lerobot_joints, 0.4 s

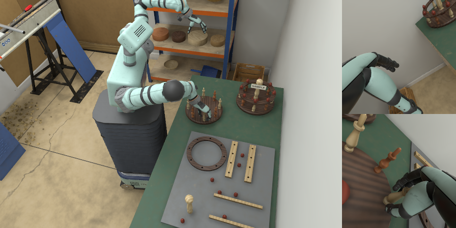R joints 129 50 -121 127 93 -84 161, 460 -145 932, 1 0 -100, 86 -51 0, 27, tips 13 19 104, 20 59 105, 5 58 105. L joints 62 127 -30 123 131 -74 52, 401 370 1147, 0 0 -100, -100 0 0, 81, tips 13 10 103, 18 -89 104, 3 -90 105. Torso joints 206. Base. Camera 452 -1070 2014, -12 65 -75, 99 10 -8
{"right_j1.pos": 129.1, "right_j2.pos": 50.1, "right_j3.pos": -121.5, "right_j4.pos": 127.4, "right_j5.pos": 92.8, "right_j6.pos": -83.8, "right_j7.pos": 160.6, "right_grip.pos": 33, "right_thumb_x.pos": 12.9, "right_thumb_y.pos": 19.1, "right_thumb_z.pos": 104.2, "right_index_x.pos": 19.7, "right_index_y.pos": 58.7, "right_index_z.pos": 105.2, "right_middle_x.pos": 5.3, "right_middle_y.pos": 58.4, "right_middle_z.pos": 104.9, "left_j1.pos": 61.9, "left_j2.pos": 126.8, "left_j3.pos": -29.9, "left_j4.pos": 122.9, "left_j5.pos": 131.3, "left_j6.pos": -74.1, "left_j7.pos": 51.9, "left_grip.pos": 100, "left_thumb_x.pos": 12.7, "left_thumb_y.pos": 10.3, "left_thumb_z.pos": 103.3, "left_index_x.pos": 17.8, "left_index_y.pos": -89.1, "left_index_z.pos": 104.2, "left_middle_x.pos": 3.4, "left_middle_y.pos": -89.6, "left_middle_z.pos": 105.2, "t1.pos": 206.3, "forward.pos": 0.0, "left.pos": 0.0, "turn_left.pos": 0.0}

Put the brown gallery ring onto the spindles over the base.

{"right_j1.pos": 137.4, "right_j2.pos": 58.1, "right_j3.pos": -119.0, "right_j4.pos": 128.9, "right_j5.pos": 101.4, "right_j6.pos": -84.9, "right_j7.pos": 149.0, "right_grip.pos": 47, "right_thumb_x.pos": 12.8, "right_thumb_y.pos": 13.6, "right_thumb_z.pos": 104.2, "right_index_x.pos": 19.7, "right_index_y.pos": 64.7, "right_index_z.pos": 105.2, "right_middle_x.pos": 5.3, "right_middle_y.pos": 64.4, "right_middle_z.pos": 104.9, "left_j1.pos": 61.8, "left_j2.pos": 126.7, "left_j3.pos": -29.7, "left_j4.pos": 122.9, "left_j5.pos": 131.2, "left_j6.pos": -74.2, "left_j7.pos": 52.1, "left_grip.pos": 100, "left_thumb_x.pos": 12.7, "left_thumb_y.pos": 10.3, "left_thumb_z.pos": 103.3, "left_index_x.pos": 17.8, "left_index_y.pos": -89.1, "left_index_z.pos": 104.2, "left_middle_x.pos": 3.4, "left_middle_y.pos": -89.6, "left_middle_z.pos": 105.2, "t1.pos": 206.3, "forward.pos": 0.0, "left.pos": 0.0, "turn_left.pos": 0.0}
